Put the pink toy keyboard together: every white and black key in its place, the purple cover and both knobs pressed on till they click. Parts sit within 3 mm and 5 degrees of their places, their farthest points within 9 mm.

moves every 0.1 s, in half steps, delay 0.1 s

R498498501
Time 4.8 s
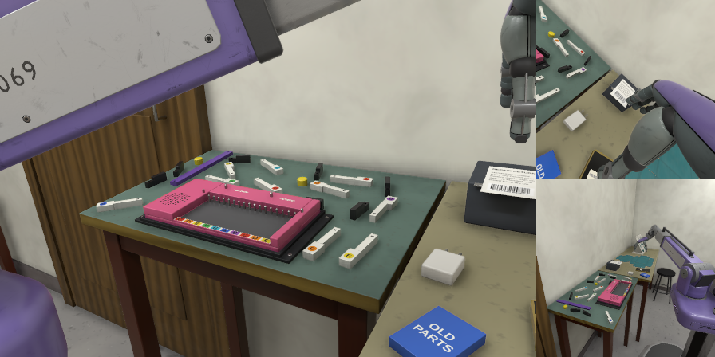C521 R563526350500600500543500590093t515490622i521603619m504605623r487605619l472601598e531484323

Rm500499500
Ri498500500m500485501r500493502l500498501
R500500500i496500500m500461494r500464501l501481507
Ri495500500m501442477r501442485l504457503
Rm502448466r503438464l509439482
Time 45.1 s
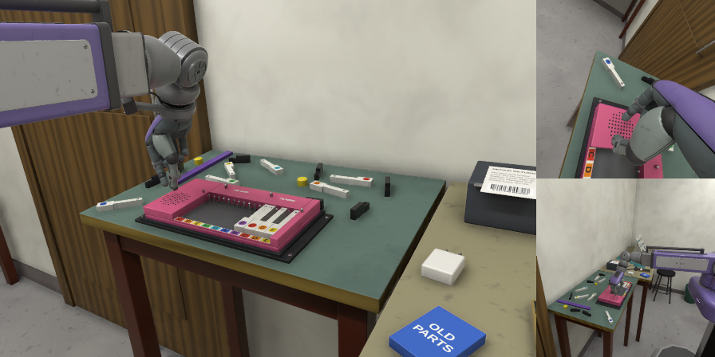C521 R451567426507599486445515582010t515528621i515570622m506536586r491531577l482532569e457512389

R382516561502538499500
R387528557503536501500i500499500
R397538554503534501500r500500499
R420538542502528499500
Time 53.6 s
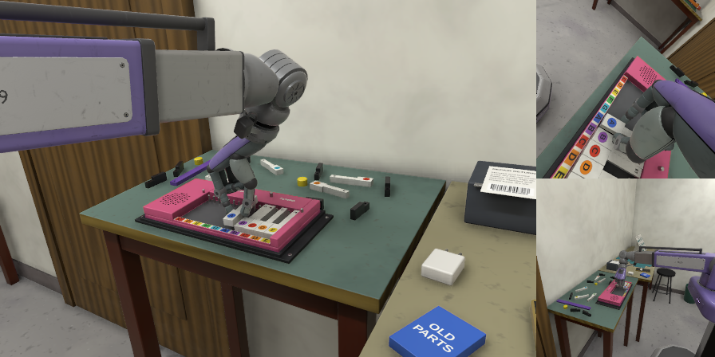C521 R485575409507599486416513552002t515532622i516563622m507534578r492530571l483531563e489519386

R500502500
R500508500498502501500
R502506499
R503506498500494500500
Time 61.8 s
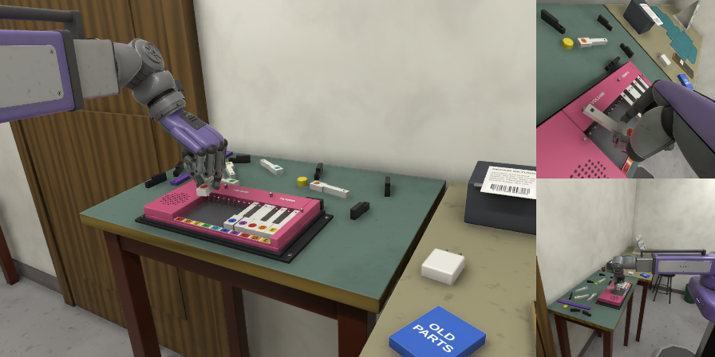C521 R469569424491599506592510461001t515533622i516564622m506533578r492529570l483531563e440514404

R474516488497516502500
R490506495
hold
hold
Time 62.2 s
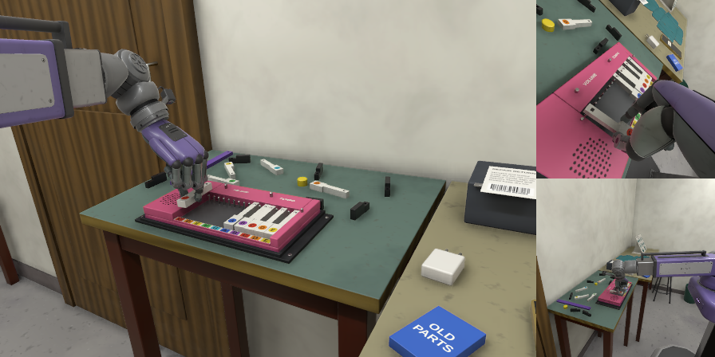C521 R463572421492600505587510451000t515534622i516565622m506533578r492529570l483531563e435517405

R502500499
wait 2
R503502498497502507500
R504506500496506512500
R504508500
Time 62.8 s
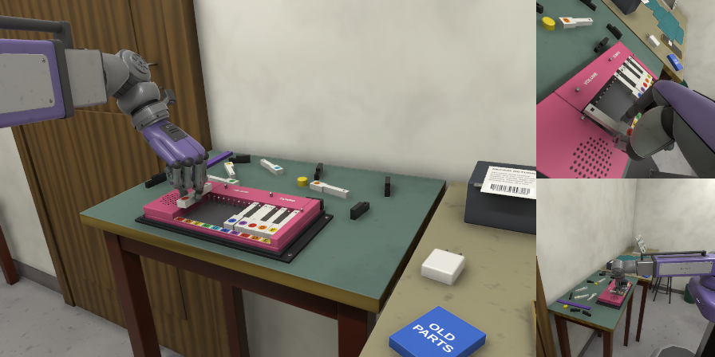C521 R463573421490599504586511451000t515534622i516565622m506533578r492529570l483531563e435517406

R503508501
R502506499
R500506500
R500504500500504500500
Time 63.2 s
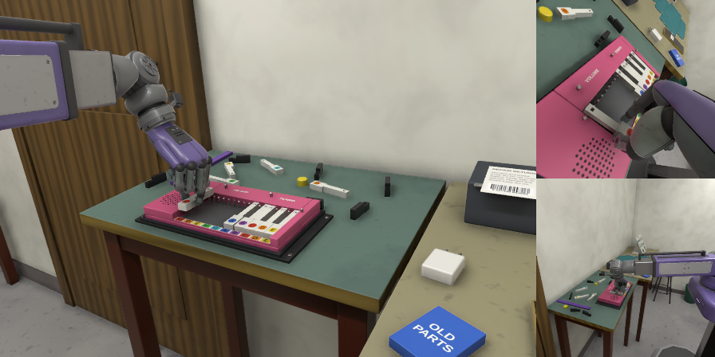C521 R464574422486599503585513449000t515534622i516565622m506533578r492529570l483531563e438518407

R499502498500506500500
R499500498
hold
hold
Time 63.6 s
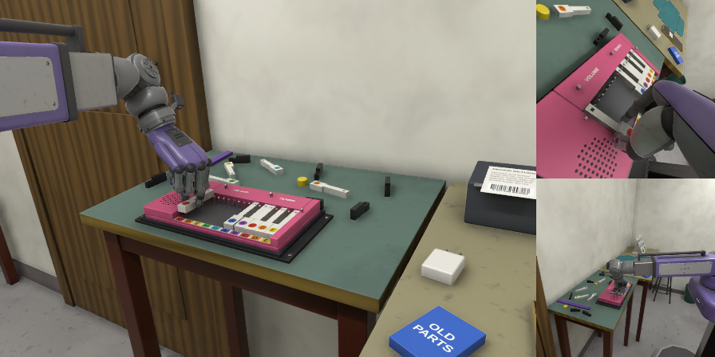C521 R463575422486599503583513447000t515534622i516565622m506533578r492529570l483531563e438518408

Rt500497500i500501500
hold
Rt500497500
Rt500497500i499501500
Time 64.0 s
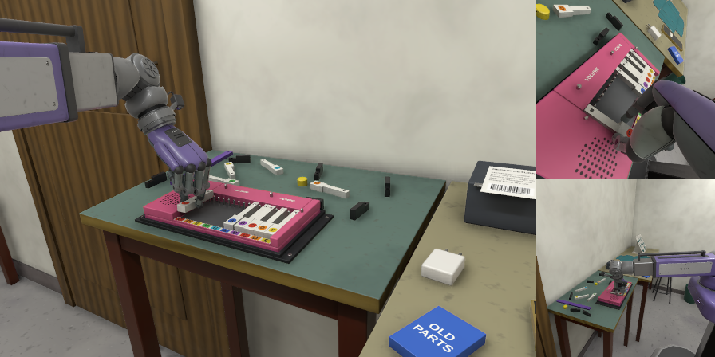C521 R463575422486599503583513447003t515531622i516565622m507533578r492529570l483531563e438518408

Rt500498500i500501500
Rt500499500
Ri501501500
Rt500501500
Ri501501500
Ri501501500
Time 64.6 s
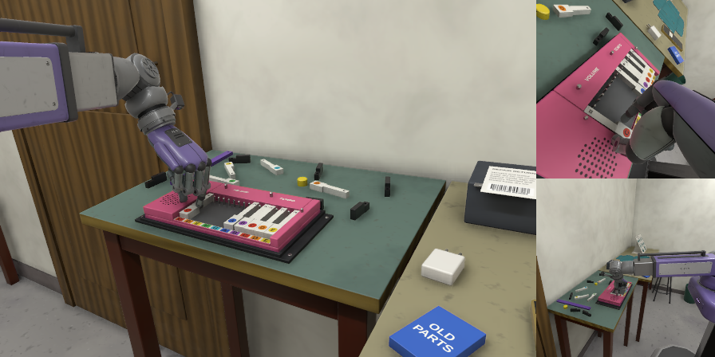C521 R463575422486599503583513447005t515530622i517567622m507533578r492529570l483531563e438518408

hold
Ri501501500
Ri501501500
R504494502500498500500t500496500i498500500m500503508r499502507l499502507
R509484511500494500500
R523470533498484497500m500502508r499502506
R540456562497468492500i499499500m500501503l500501503
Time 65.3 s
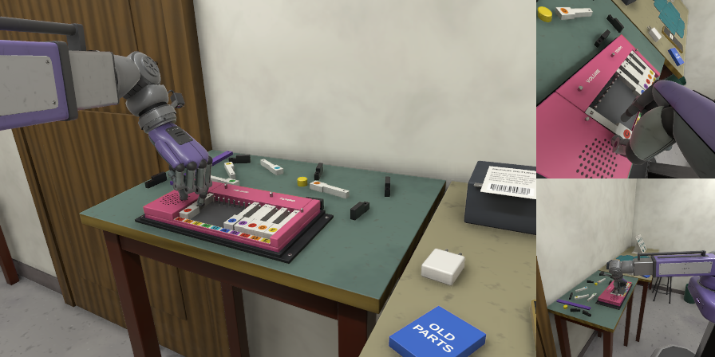C521 R464574423486599503584513448009t515528622i516568622m507535583r491531576l482532567e438517409

R557458589497454488500
R567474605499446484500
R571490611501442483500i500501500
R573496615502440485500
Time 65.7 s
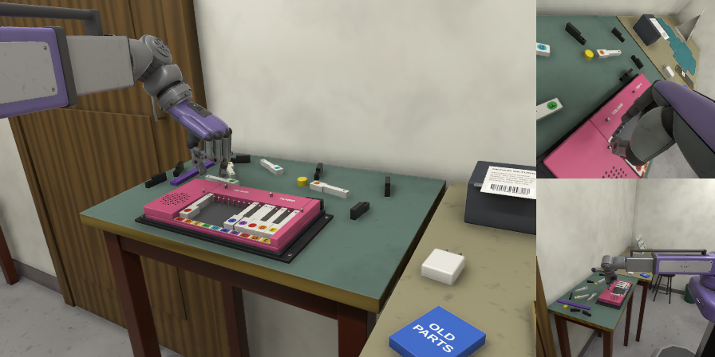C521 R474567439493600498596506473010t515526622i515567622m507536586r491532578l481532570e442513420

R575504614504440483500
R575516614506440484500i500499500
R570530607508442483500i500499500
R565542598509446485500
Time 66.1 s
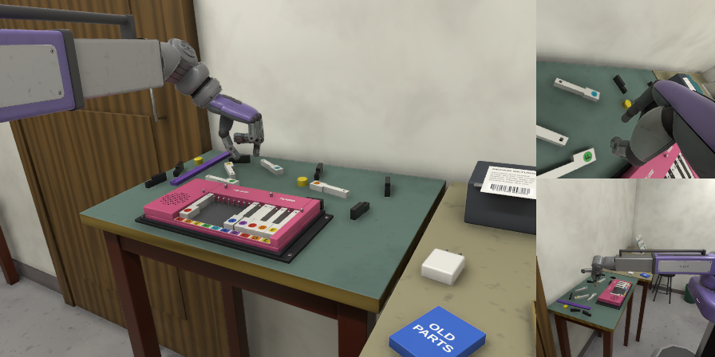C521 R489568463505600498599496515011t515526622i515567622m507536586r491532578l481532570e452517432

R552542578510456489500i500501500
R532528546507474493500
R516514521505486497500
Ri500499500
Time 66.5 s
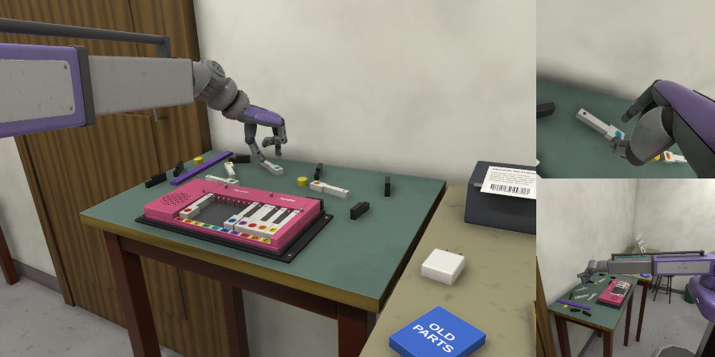C521 R500576479512599504590487542010t515526622i515567622m507536587r491532578l481532570e461526438

Ri500499500
R499500498
Ri500501500
R499500498
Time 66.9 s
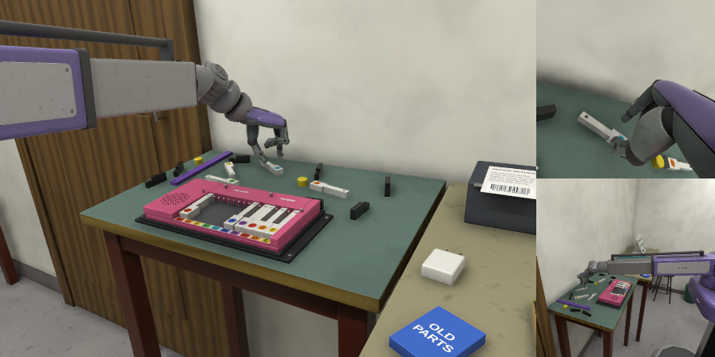C521 R501577480512599506589487544010t515526622i515567622m507536586r491532578l481532570e462527438

R500512496
R500524496502500499500i500499500
R501528497i500499500
R501522497
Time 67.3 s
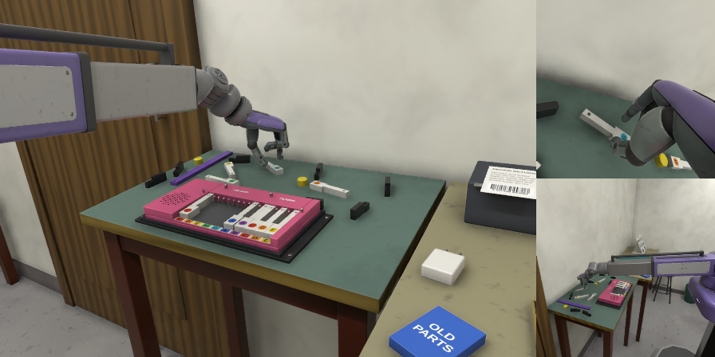C521 R500579480512599506589486544011t515526622i515567622m507536586r491532578l481532570e462529438

R501512497i500501500
Ri500502501
hold
hold
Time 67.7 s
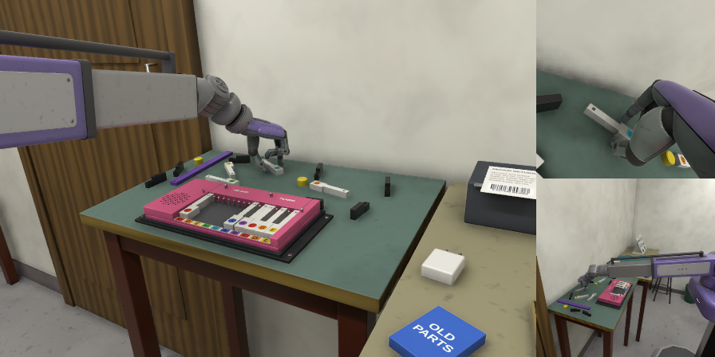C521 R500582480513599507589486544011t515527622i516568623m507536586r491532578l481532570e462532438

Rt500499500
Rt500503500i500496499
Rt500505500i500493499
Ri500495499
Rt500504500i500499500
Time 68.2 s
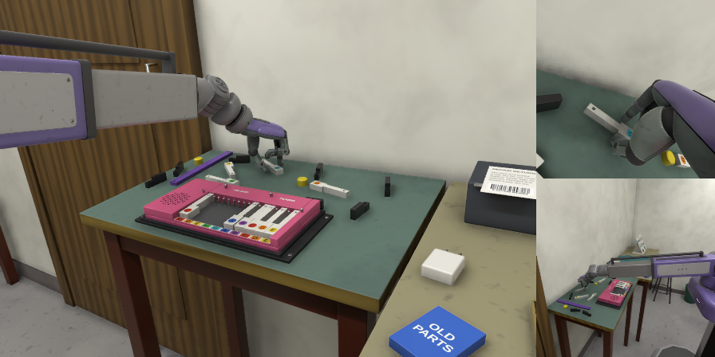C521 R500583480513599507589486544007t515529622i516565622m507536586r491532578l481532570e462532438

Rt500504500
Rt500502499i500501500r500499499
Rt500503499i500499500m500498496r500499496l501499498
Rt500504499i500497500l501499496
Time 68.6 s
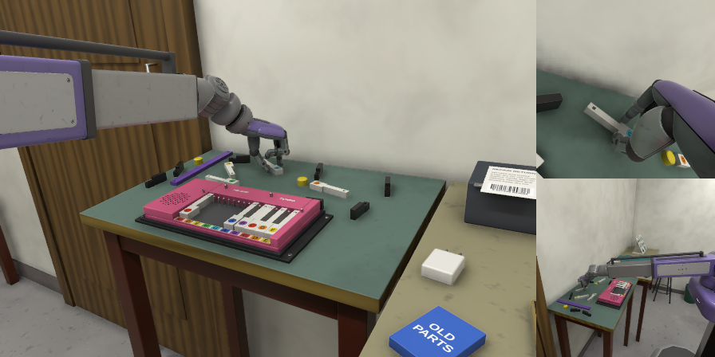C521 R500583480513599507589486544004t515532622i515565622m507536586r491532578l481532570e462532438

Rm500498496r501499496l502499496
Ri500496499m500498496r500499496l502500496
Rt500505499i501495499m500499496r500499496
Rr500499496
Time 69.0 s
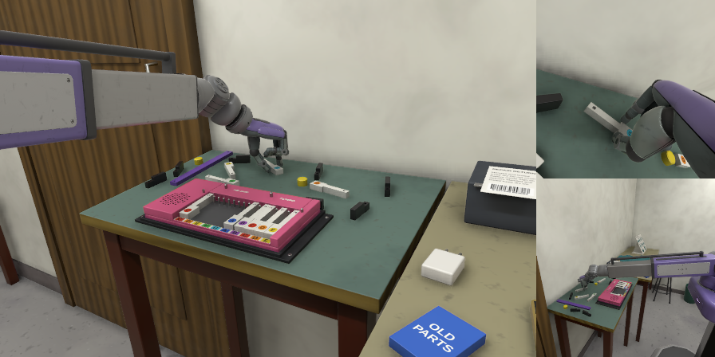C521 R500583480513599507589486544001t515533622i515564623m507534582r492530574l483531565e462532438

Rm500500497r500499496
hold
hold
hold
hold
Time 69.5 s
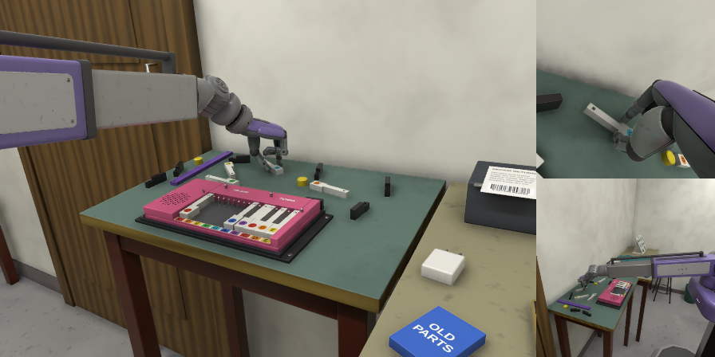C521 R500583480513599507589486544001t515533622i516564622m507534578r492529571l483531563e462532438

hold
R500488496
R498476494500502500500
R495454482500508500500
R489434464500516500500
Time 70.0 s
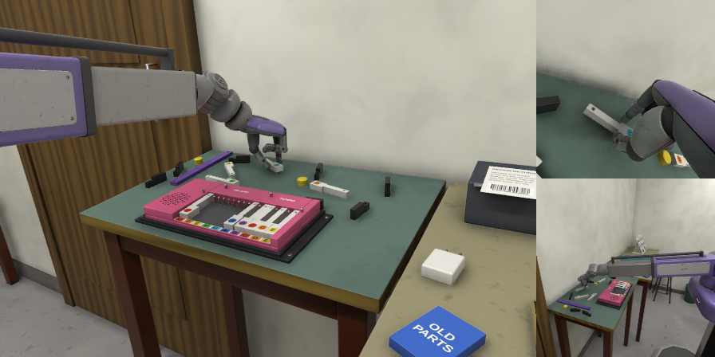C521 R500580479513599506589486543001t515533622i516564622m507534578r492529571l483531563e462531438

R479430430500530500500
R470440401500542500500
R462462380498552501500
R458482370498558501500
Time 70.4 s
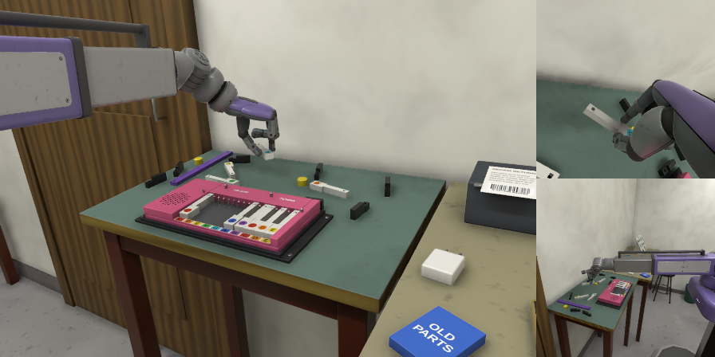C521 R496567464514599504596486522001t515533622i516564622m507534578r492529571l483531563e455520431

R458494368498560501500
R460498369498560501500
R460500369498558501500t502505498r500500498
R461504371498558501500
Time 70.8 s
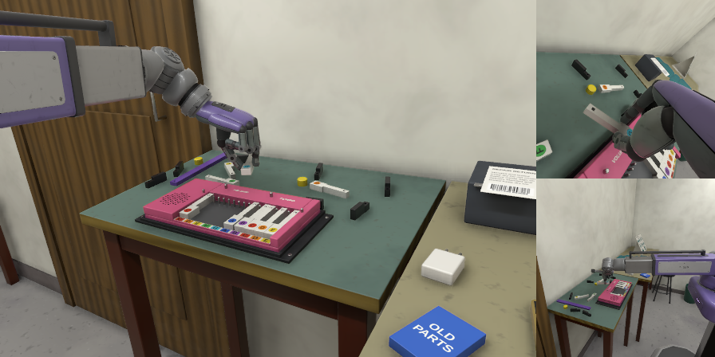C521 R487566438513599499597487482001t515533622i516564622m507534578r492529571l483531563e446518418

R465518378497554502500
R469528392497548502500
R478528424498534501500
R487520456498520501500
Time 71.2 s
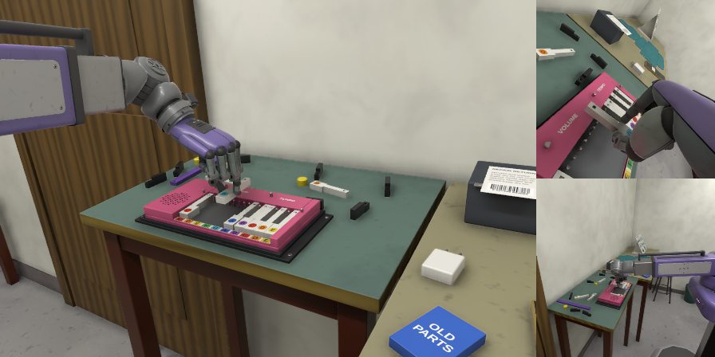C521 R481570415511599494586487450000t516533622i516564622m507534578r492530571l483531563e441520406

R495510482498510501500
R500504493
hold
hold
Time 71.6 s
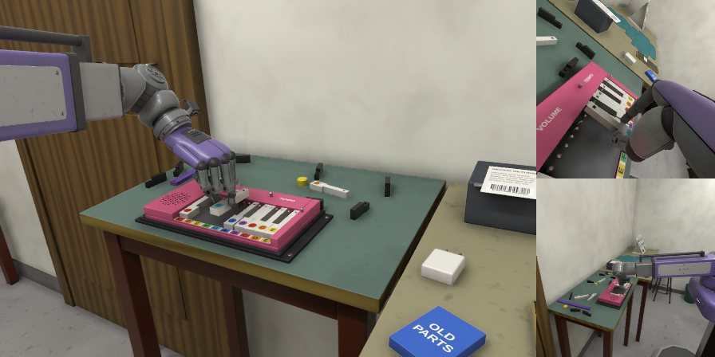C521 R479572411511599493582487444000t516533622i516564622m507534578r492530571l483531563e441522404

Rt500504499
R500500500497496502500
R500502500492492503500
R500504500491492501500
R500504500494494502500
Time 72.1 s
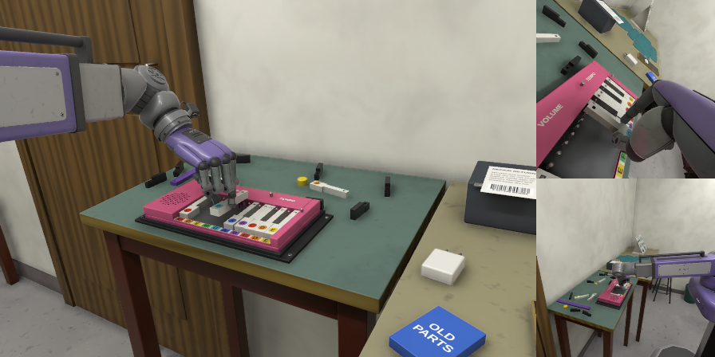C521 R479573412510599490584486448001t516533622i516564622m507534578r492530571l483531563e441522404

R502506499
R503506498500498500500
R503506498
R502506499
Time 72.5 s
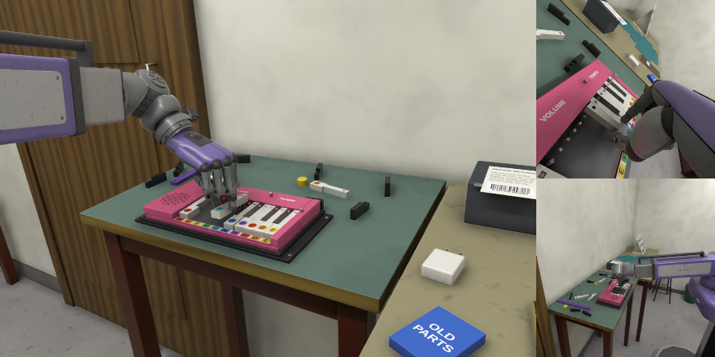C521 R480574412510599488585485450001t516533622i516564622m507534578r492530571l483531563e441524405

R502508499500498500500
R503510498500492500500
R504508495500490500500
hold
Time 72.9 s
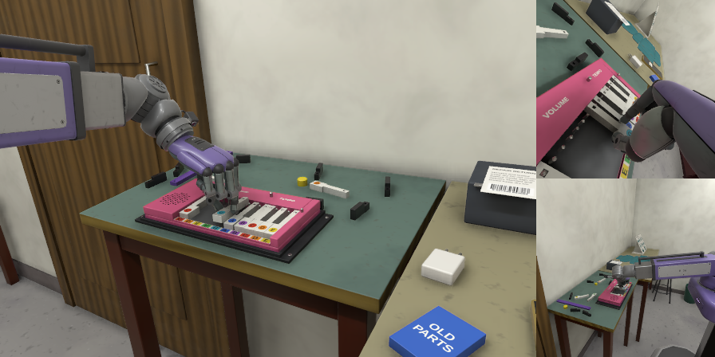C521 R480576412510599488587485453001t516533622i516564622m507534578r492530571l483531563e441525404

hold
hold
Rt499496500i500501500
hold
Rt499495501
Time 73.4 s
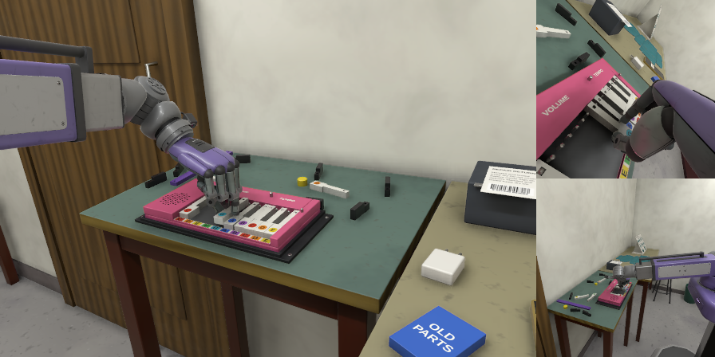C521 R480576411511599489588485454001t516532622i516564622m507534578r492530571l483531563e441526403

Rt499495500i500501500
Rt499496500i501501500
Rt499497500
Rt499496500i501501500
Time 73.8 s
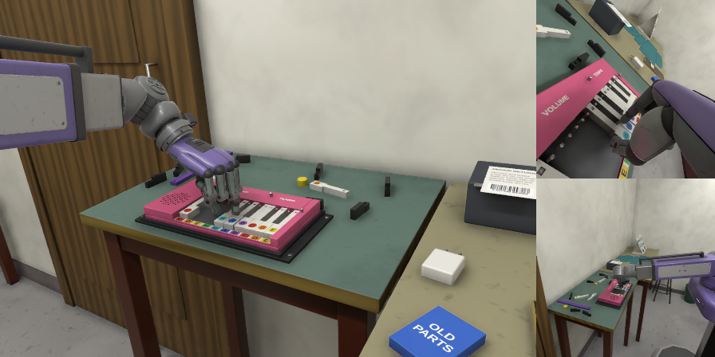C521 R480576411511599489588485454008t515527622i516565622m507534578r492530571l483531563e441526403

Ri501502500
hold
Rt499499500
Ri501499500
hold
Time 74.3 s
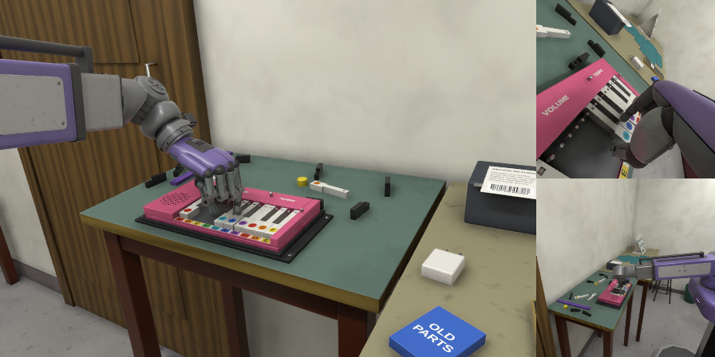C521 R480576411511599489588485454012t513523622i518566622m507534578r492530571l483531563e441526403

hold
Ri501500500
hold
R502500499
Ri501500500
R502500499
hold
Ri501499500
hold
R503494501500498500500t502503500i495506501m500503509r499502507l499501508
R509486506500492500500i495505501
R525472517502480499500i495505500
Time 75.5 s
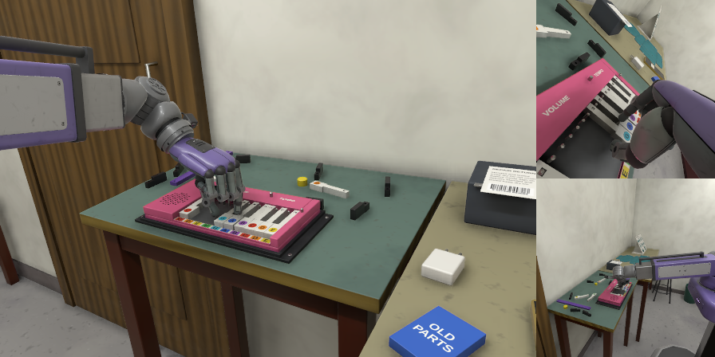C521 R480576412511599489588485455012t514523622i520567623m507534579r492530572l483531564e441526403

R548458534503462501500i498499500
R569460549503444501500t500501500
R584474561503432501500
R591488565504426500500
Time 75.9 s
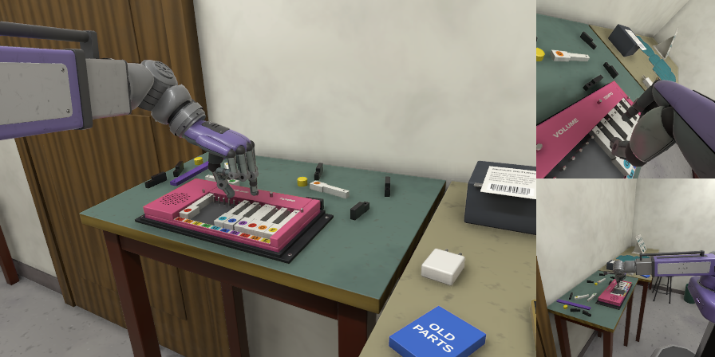C521 R489570418512599492596486477013t515525622i515570623m507536586r491532578l482532570e446520402

R592496567504426500500
R592502567504424500500
R593512569506424501500
R590522564507426500500
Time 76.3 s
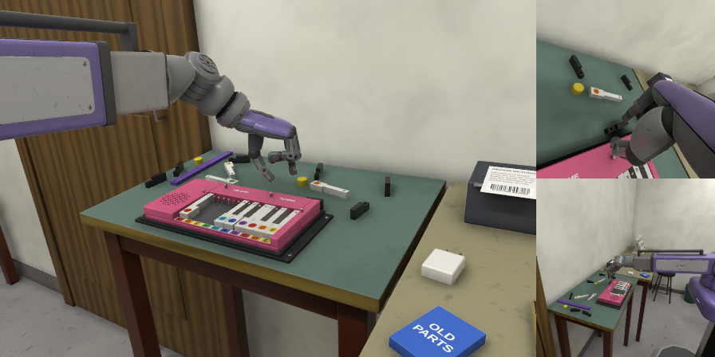C521 R507569432513599500596488527012t515526622i515569623m507536586r491532578l482532570e463519400

R581534557507434500500
R567534545504448500500
R543524527504468500500
R519512512504486500500
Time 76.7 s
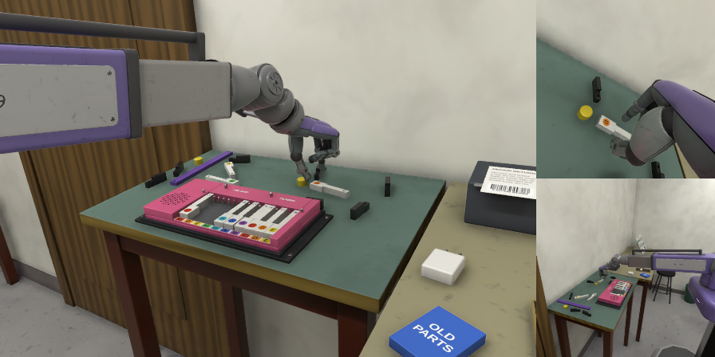C521 R523575445510599508574487566012t515526622i515569623m507537586r491532578l482532570e484524400

hold
R500500500502498499500
hold
hold
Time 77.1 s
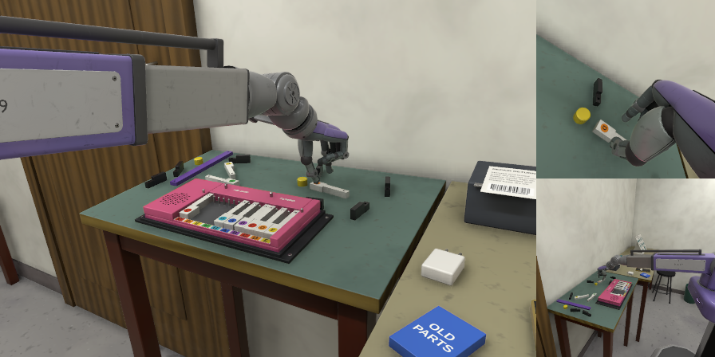C521 R526577447510599510570486570012t515526622i515569623m507537586r491532578l482532570e488526400

hold
hold
hold
R497498499
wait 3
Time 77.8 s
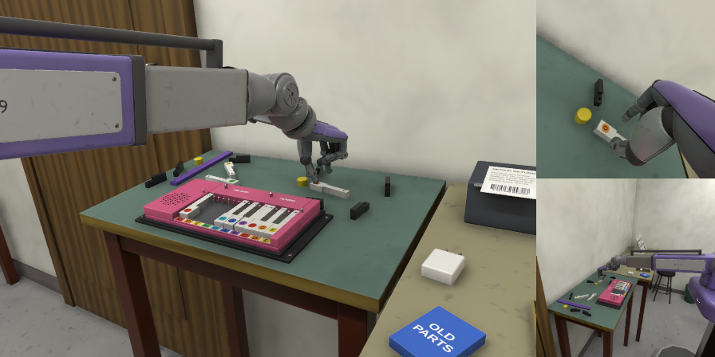C521 R525577447510599510570486570012t515526622i515569623m507537586r491532578l482532570e488526400

R501512497498500501500
R502526496
R502530499
R502524499
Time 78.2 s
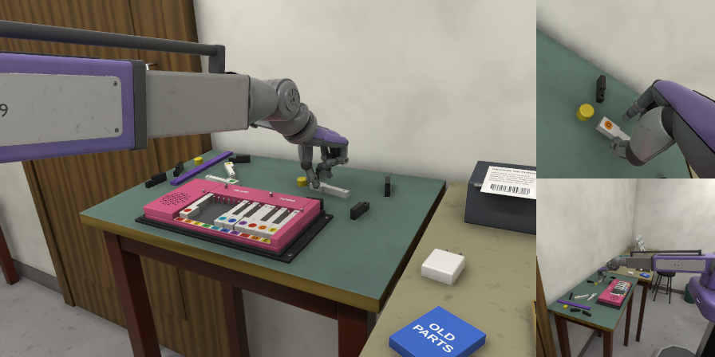C521 R526580446509599509570487571012t515526622i515569623m507537586r491532578l482532570e488528400

R499512498
hold
R499500498
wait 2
Rt500503500i501494499
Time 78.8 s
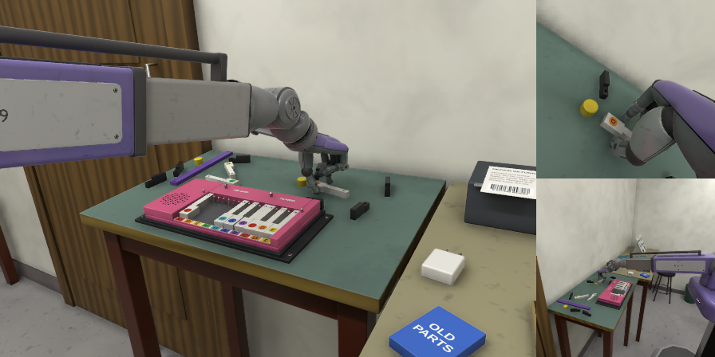C521 R526583447509599509570487571011t515526622i515569623m507537586r491532578l482532570e488531401

Rt500505500i501493499
Ri501495499
Rt500505500i499500500
Rt500504500
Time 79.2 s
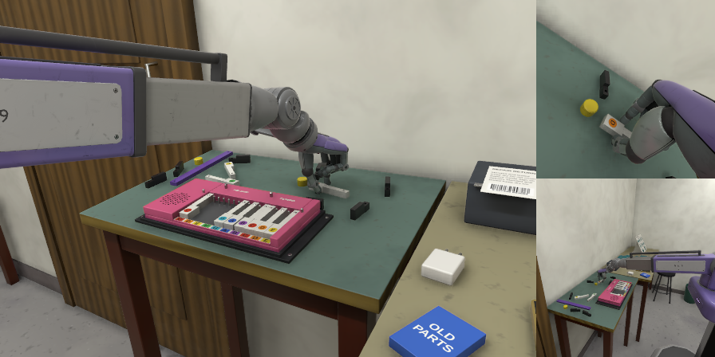C521 R526583447509599509570487571005t515530622i516563622m507537586r491532578l482532570e488531401

Rt500499500i500502501
Rt500499500i500499500
Rt500504499i500499500l501500500
Rt500507498i500497499m500498496r501499496l501500497
Ri500497499l501499496
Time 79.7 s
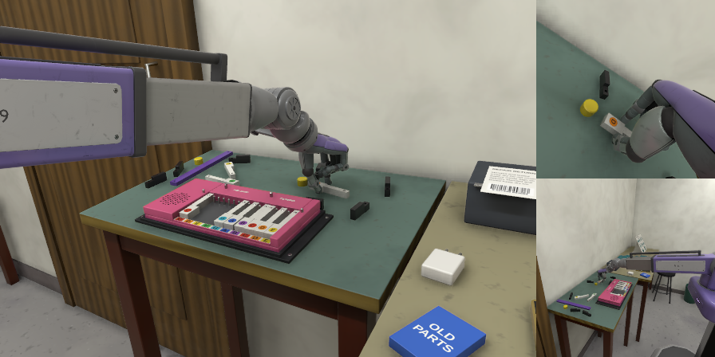C521 R526583447509599509570487571003t515533622i515565623m507536586r491532578l482532570e488531401

Ri501496499m500498496r500499496l501499496
Rt501504499i501495499m500498496r500499496l501499497
Rm500499496r500499496l501500497
Rm500499496r500499496
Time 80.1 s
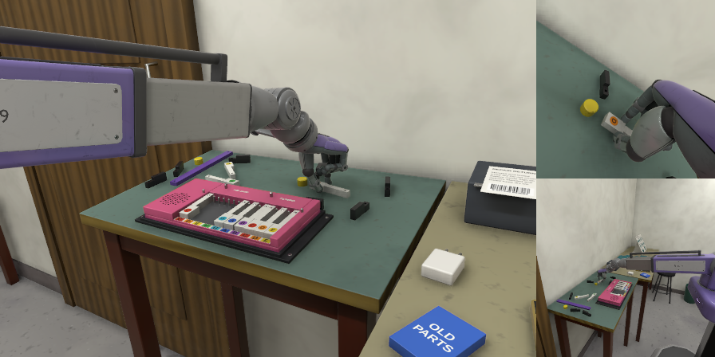C521 R526583447509599509570487571000t515534621i516565622m507534581r492530574l483531565e488531401

hold
R499496498
R499488498i500496500m500500499r500500497
R498474497500498500500
R488450493500488500500
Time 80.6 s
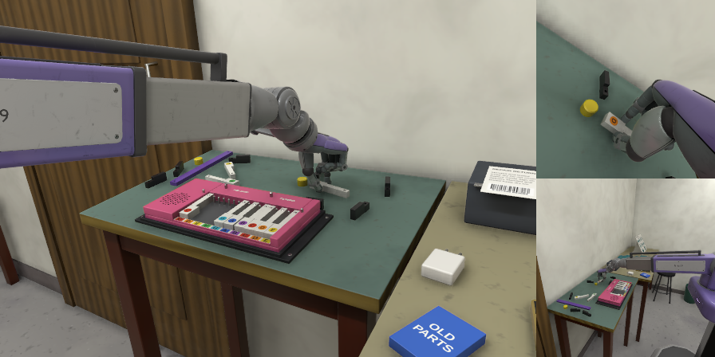C521 R526582447509599509570487571000t515534622i516565622m507533578r492530571l483531563e488531401

R473432484500474500500
R450432473498454501500
R430444461499436503500
R418464457499424503500
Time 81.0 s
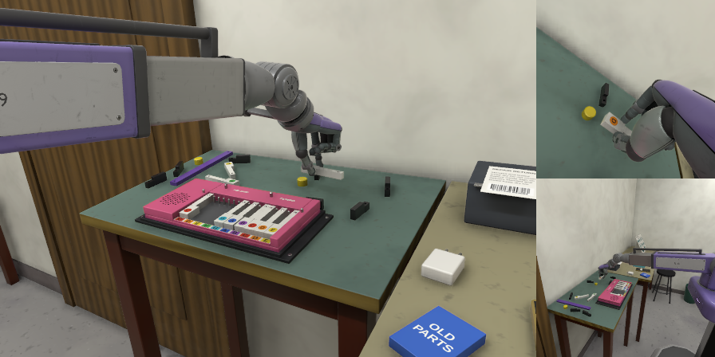C521 R520571444508599510557487581000t515534622i515565623m507534578r492530570l483531563e487521395

R413484456498420501500
R413496456497418502500
R410498455497416502500
R412500454497416502500
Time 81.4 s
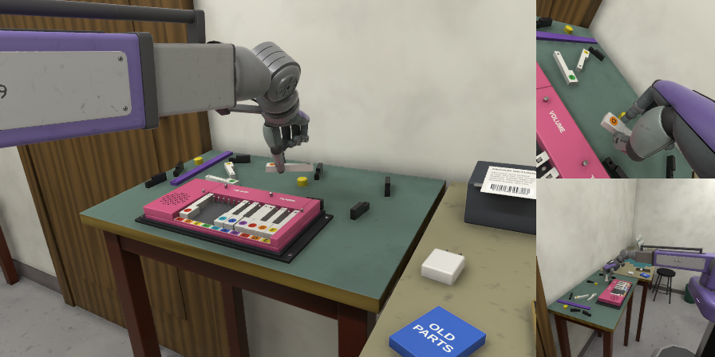C521 R503566435502599511507489599000t515534622i515565623m507534578r492530570l483531562e486517384

R412500454497416502500
R413500456497418502500
R411504457497418502500
R417516458496424500500
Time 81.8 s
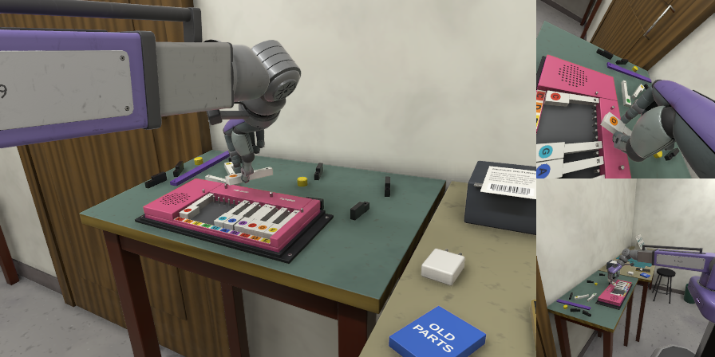C521 R485566426497600508451491587000t515534622i515565623m507534578r492530570l483531562e486516382

R426528462496430500500
R448528474498450501500
R469522484498470501500
R487512491
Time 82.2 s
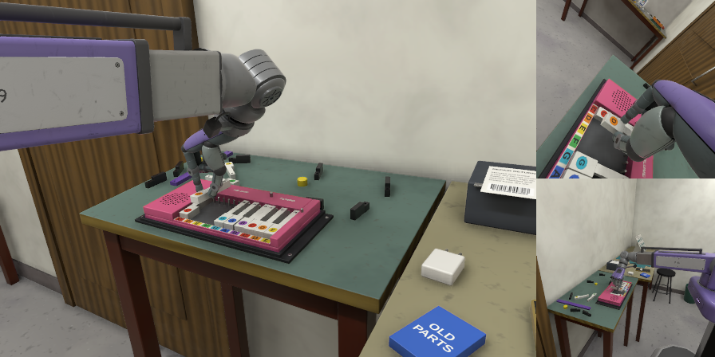C521 R470571419495600505417493556000t515534622i515565623m507534578r492530570l483531562e481519386

hold
hold
hold
hold
R502500499500492507500
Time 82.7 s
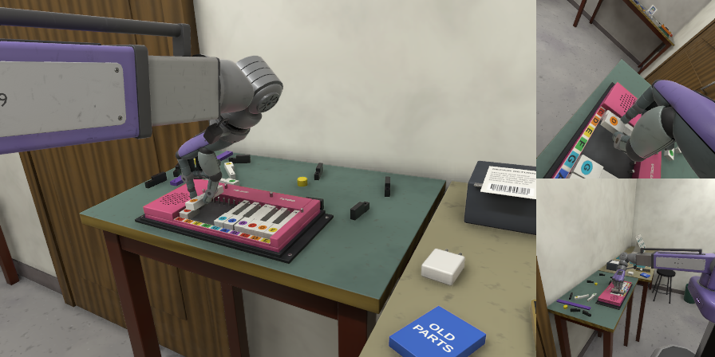C521 R469572418495600504415493552000t515534622i515565623m507534578r492530570l483531562e481521386

R506502498498486511500
R507504500499486510500
R504504500499492506500
R500506500
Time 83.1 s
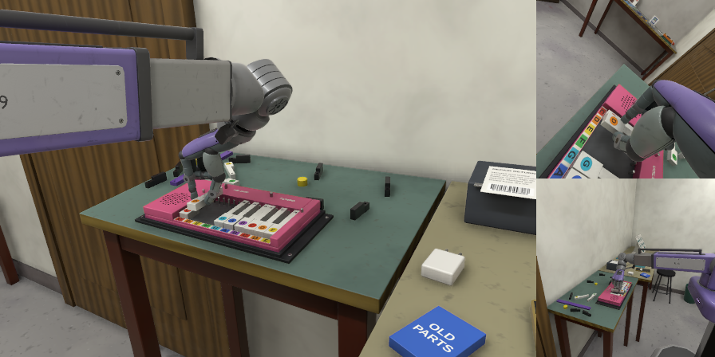C521 R469573418489599503412489546000t515534622i515565623m507534578r492530570l483531562e484522389

R500506500
R500508500
R499508498500502500500
R496508500500512500500
